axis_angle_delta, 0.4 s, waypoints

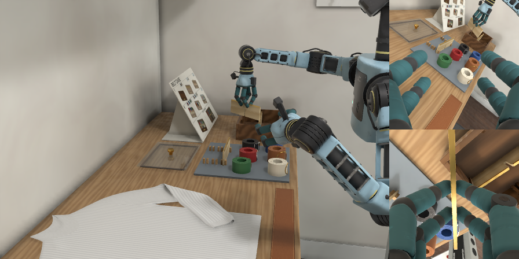R 511 -427 170, -1 2 -100, -63 -78 -1, 0, tips 19 -8 130, 19 7 130, -19 8 131, -19 -7 130. L 373 247 280, 41 -89 -20, -79 -46 41, 59, tips 19 38 131, 19 -38 131, -19 -38 131, -19 38 131. Base. Camera 349 1396 629, 20 -93 -30, -98 -21 0

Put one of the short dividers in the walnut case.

right position: -5.3 -15.9 -1.1; rotation: -0.01 0.00 1.00 32.8; gripper: 0.1; thumb: 0.0 1.8 -1.0; index: 0.0 -2.9 -1.9; middle: 0.0 -3.1 -2.1; ring: 0.0 3.1 -2.1
left position: 0.0 0.0 0.0; rotation: -0.83 -0.41 0.37 0.1; gripper: 6.0; thumb: 0.0 0.0 0.0; index: 0.0 0.0 0.0; ring: 0.0 0.1 0.0
base: 0.0 0.0 0.0
